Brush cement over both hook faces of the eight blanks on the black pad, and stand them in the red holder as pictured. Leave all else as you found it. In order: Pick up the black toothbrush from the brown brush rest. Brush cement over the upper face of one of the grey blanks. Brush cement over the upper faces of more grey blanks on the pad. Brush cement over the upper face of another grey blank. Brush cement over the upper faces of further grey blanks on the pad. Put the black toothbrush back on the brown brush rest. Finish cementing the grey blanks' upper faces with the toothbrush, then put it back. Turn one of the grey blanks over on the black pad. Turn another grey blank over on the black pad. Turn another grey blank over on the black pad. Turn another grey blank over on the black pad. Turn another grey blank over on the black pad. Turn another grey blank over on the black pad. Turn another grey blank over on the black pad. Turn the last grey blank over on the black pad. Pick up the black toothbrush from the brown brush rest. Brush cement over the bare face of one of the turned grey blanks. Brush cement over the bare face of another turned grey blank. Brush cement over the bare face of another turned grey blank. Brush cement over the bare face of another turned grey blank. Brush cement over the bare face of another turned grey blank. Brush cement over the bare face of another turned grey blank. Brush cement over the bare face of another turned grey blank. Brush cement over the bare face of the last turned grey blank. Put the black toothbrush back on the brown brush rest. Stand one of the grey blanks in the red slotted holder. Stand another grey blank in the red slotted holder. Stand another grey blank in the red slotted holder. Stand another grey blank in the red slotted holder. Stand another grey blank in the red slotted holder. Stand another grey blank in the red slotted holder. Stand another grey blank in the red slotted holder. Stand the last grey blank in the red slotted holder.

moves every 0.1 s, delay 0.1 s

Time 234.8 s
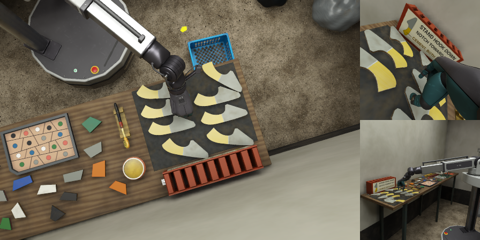C585 R503816294500600500529500404024t515518622i515578623m506536586r491532578l482532570e471762334

hold
hold
R499501503500503501500t500498500i500501500
R497501506500507502500
R495501509500511503500
R494501512499514504500
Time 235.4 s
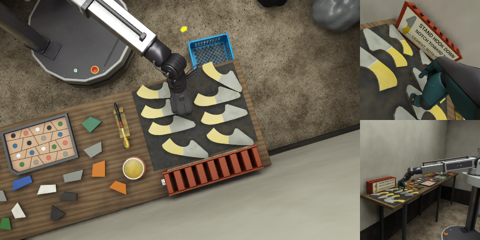C585 R502817295499600500524500403026t515517622i515578623m506536586r491532578l482532570e472762336

R493502514499516505500
R492504516500516505500
R491506519500516505500
R490508520500515504500
R490509519500510503500
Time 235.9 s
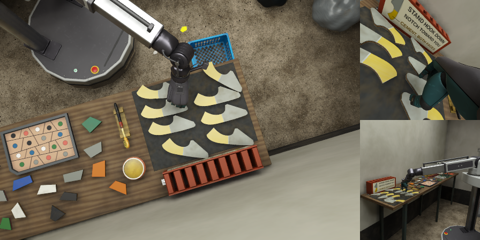C585 R497818304491600500495500400026t515516622i515578623m506536586r491532578l482532570e478764345

R492510516500505502500
R496507509
hold
R500500499
hold
R500501499
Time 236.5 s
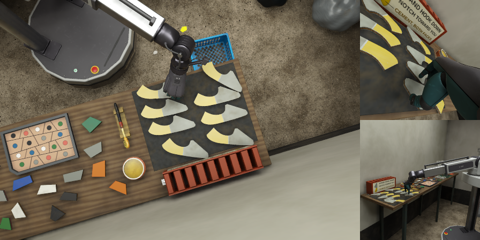C585 R494822310489599501485499401026t515516622i515578623m506536586r491532578l482532570e479767350

R501507501
R502513502501501501500
R502515501
R501515500
R500509499
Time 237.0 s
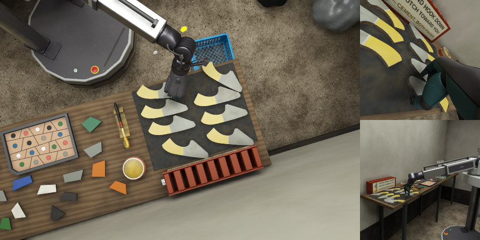C585 R494828311488599502484500401026t515516622i515578623m506536586r491532578l482532570e480772350

R501503499
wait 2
Rt501502500i500498500
Rt501505500i500495500
hold
Ri500495500
Rt501504500i500496500
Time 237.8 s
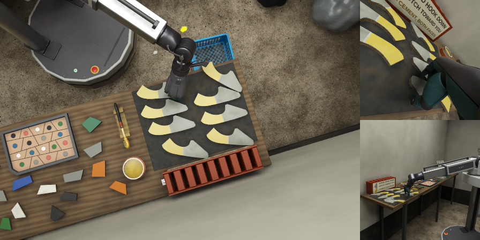C585 R495829311488599502484500401024t514517622i516575623m506536586r491532578l482532570e480773350

Ri500496500
R500501499i500496500
Rt501505500i500495500
Rt501506500i500495500
Ri500495499
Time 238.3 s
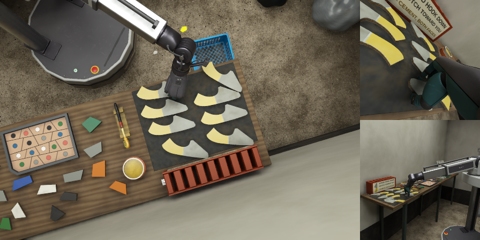C585 R495829311488599502484500401020t514517622i516568623m506536586r491532578l482532570e480773350

Rt501507499i500495499
Rt501507500i499500500
Rt501507499i500499500
Rt501513497i501492498m500499497r500499496l501500498
Rt502519495i502485496m500498496l501499496
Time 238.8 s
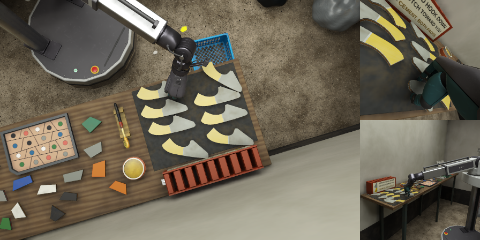C585 R495829311488599502484500401018t514518623i515566623m506536586r491532578l482532570e480773350

Ri502485496m500498496r500499496l502499496
R500500499m500498496r500499496l502499496
R499494499499500499500i502486497m501498496r500499496l502500496
R497486500499500497500t502514497i502488498m501499496r500499496l501499496
R492473503499500492500t501508499i501493499m500499496r500499496l500499496
R488461505498500487500t501505499i501494499m500499496r500499496l500500497
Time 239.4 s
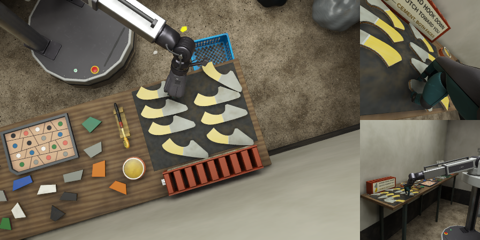C585 R494826311490599501484500401013t515522622i515565623m507533579r492530572l484531562e479770351

R487453506497500484500t501508498i501493498m500499496r500499496
R488449506497499483500t501511498i501491498m500499496r500499496l500501498
R494450505498498483500t500512497i501489497m500500496r500500496
R500454504498496483500t501514497i502487497r500500496
R502466503499491486500t501515497i502485497m500500497
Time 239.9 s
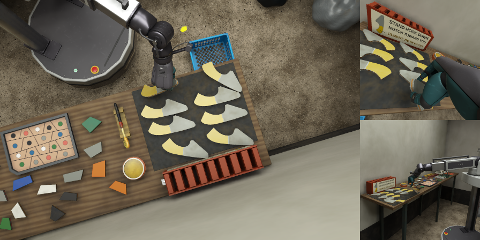C585 R489801314519598497486500401012t515521622i516565622m507532573r492528567l483531558e459750357

R502478504500486490500t501516496m500500498r500500497l501500500
R501487504501483493500t500517496i502483496
R500492504501482495500t501517496
R499494504501482495500
R499495504501482495500
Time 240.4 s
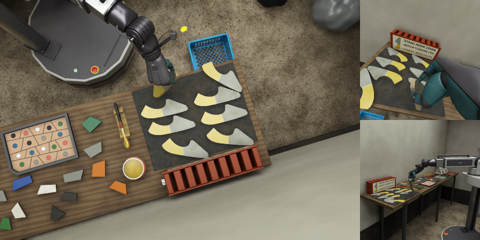C585 R490789317536593506515501401012t515521622i516563622m507532570r492528565l483531556e444742356

R499496504501483496500
R500496503501484497500
R500496502501486497500
R500497502500490497500
hold
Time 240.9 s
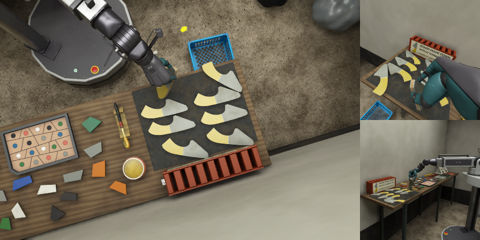C585 R490786320539590518541500409012t515521622i516563622m507532570r492528565l483531556e438742351

hold
hold
hold
R500501499502499497500
R499501499504499493500
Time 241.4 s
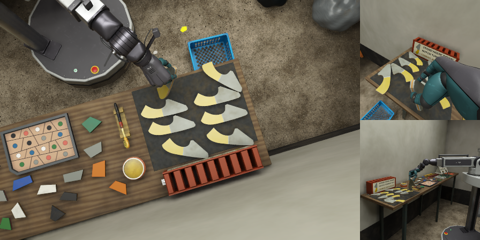C585 R490786320539590519544499410012t515521622i516563622m507532570r492528565l483531556e436742351

R498501498506500490500
R498501498507500487500
R498502498507500485500
R498502498508500484500
R498502498508500484500
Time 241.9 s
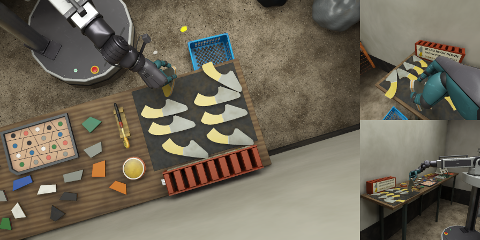C585 R490787320559575530545500411012t515521622i516563622m507532570r492528565l483531556e427750346

R498502498508500484500
R498502498508500484500
R498502498508500484500t500519495
R498502498508500484500
R499502498508500484500
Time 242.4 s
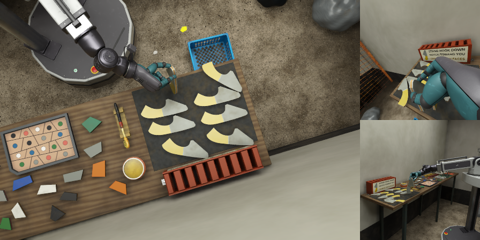C585 R489787319576552538545499411012t514521622i516563622m507532570r492528565l483531556e421759343

R499503498508501484500
R499503498508500484500t503518495
R499502498508500485500
R500502498508500486500
R500502499506500489500
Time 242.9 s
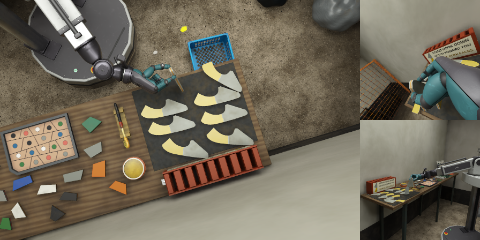C585 R488787319588519544545499411012t514521622i516563622m507532570r492528565l483531556e418774340

R500502499504500492500
R500501500502500495500
hold
R501500500
hold
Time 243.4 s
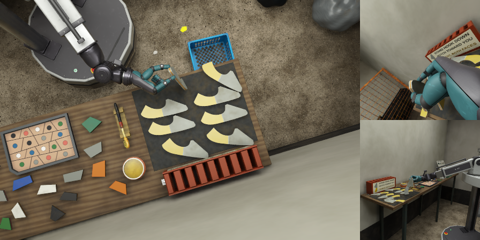C585 R488787319589507545545499411012t514520622i516563622m507532570r492528565l483531556e417778340

hold
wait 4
R502508503502497501500
R502517505503494502500
R493520499502493504500
R483519492500494506500
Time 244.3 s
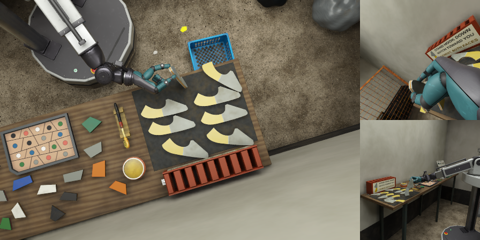C585 R488792320586508550550502414012t514520622i516563622m507532570r492528565l483531556e417782337

R479516488497497511500
R481513488492499515500t503520495i502487496
R482511488490499516500
R483512488490500517500
R485514489490500517500t506519495
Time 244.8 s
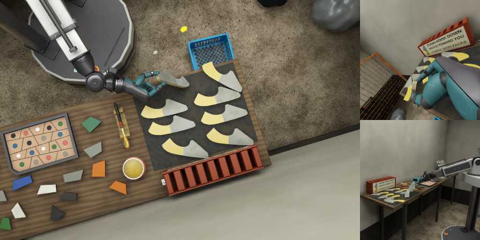C585 R478800315580529552553505415012t512520622i516563622m507532570r492528565l483531556e411778332

R486515491490500517500
R487517491490500517500
R488518492490500516500
R490519493491499517500t501518495i502485496
R492520494491499517500
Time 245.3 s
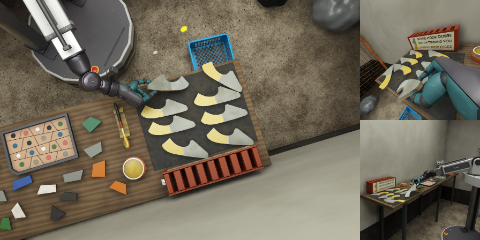C585 R469810309567561543551504414012t516521622i516564622m507532570r492528565l483531556e409773332

R493522495490500517500
R495523497490500516500
R497524498490500516500
R498523498490500516500t500516496i502484496
R499519498492500513500
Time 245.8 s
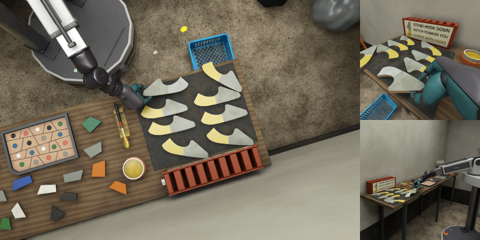C585 R465824306542586528550504413011t515522622i516564622m507532570r492528565l483531556e415774335

R499513499495500509500
R500507500497500505500t501513497i502487497
Rt501508499i501492499m500500499
R500500500500500501500t501507499i501494499m500501500
Rt501507499m500500501r500501499l500500502
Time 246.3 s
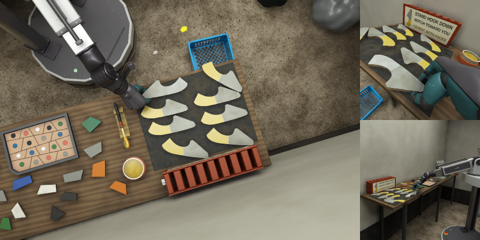C585 R464829306533592522549503413011t514522622i516564622m507532570r492528565l483531556e418775337

Rm500500502
Rt500506499i500496499
R500501499t500502500i500499500m500500499l501500500
R499501499t500499500i500501500r500499500l500500499
R498500499
R498500499t500499500i500501500
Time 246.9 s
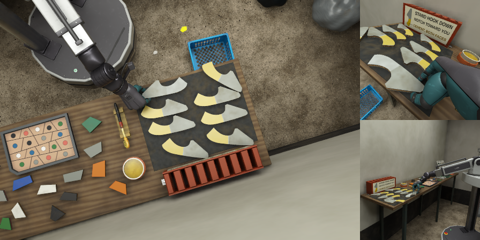C585 R463829306532592522549504413014t514520622i516564623m507532570r492529565l483531557e417775337

R498500499i500501500
R499498499t500497500i499503501l501500500
R502490499t500495500i499509501m500501504r500500503l500501504
R505482499500500501500t501492499i500514500m500501507r500500505l500500508
R512476498499503504500t501495500m500500509r499502508l499501510
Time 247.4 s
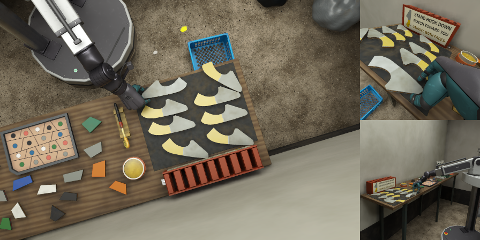C585 R463826305532592522549504413021t514516622i515570623m507533572r492528567l483531559e417773337

R519476497498507507500t500499500m499502509r499502506l500500505
R523484496497509509500r499501503l500500502
R524494495496510511500t500503500m499503505r500501503l500501502
R524499494496511512500m500501503r500501503
R523500493496512512500t500502500m500501503r500501503l500501502
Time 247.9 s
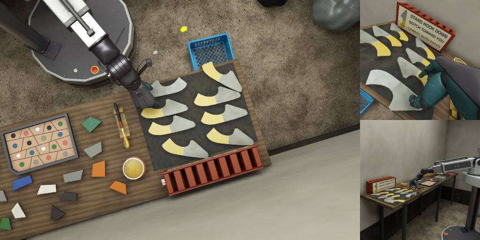C585 R473818303520597514535506407028t515514622i515579623m506535584r491530575l482532566e431763339

R523501493495512512500m500501502l500500504
R524500494495512512500m500501502
R524500494496511512500
R525502493496511512500
R530506491496511511500
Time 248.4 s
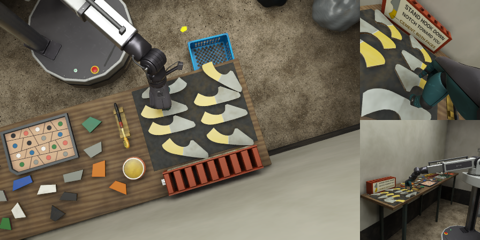C585 R486818299497600503510503401027t515516622i515579623m506536587r491531578l482532570e462762340

R533510490496509510500
R528512492498506506500
R519511494
R510507497500500501500
hold
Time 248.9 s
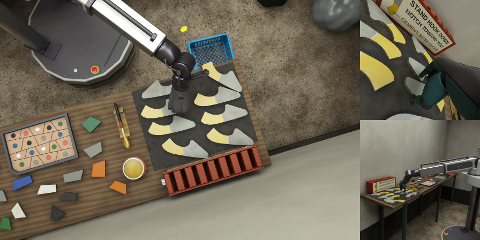C585 R498823296488599500500500400027t515516622i515579623m506536587r491531578l482532570e480768337

hold
hold
hold
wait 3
R500507499499500499500
R500513499
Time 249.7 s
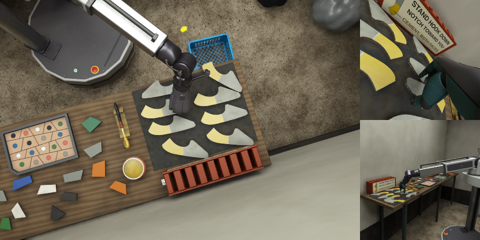C585 R498823296487599500501500400027t515516622i515579623m506536587r491531578l482532570e480768337

R500514499
R500513499
R500508500
R500503500
hold
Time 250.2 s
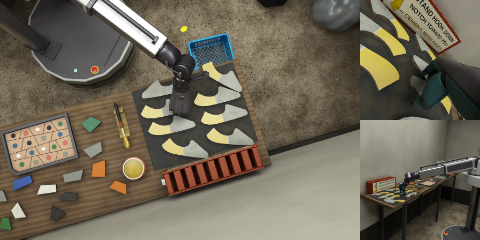C585 R498829295488599500501500400027t515516622i515579623m506536587r491531578l482532570e480773337

hold
R500502500499500500500t501499500i500502500
Rt501502500
Rt500503500i499500500
R500502499t500503500
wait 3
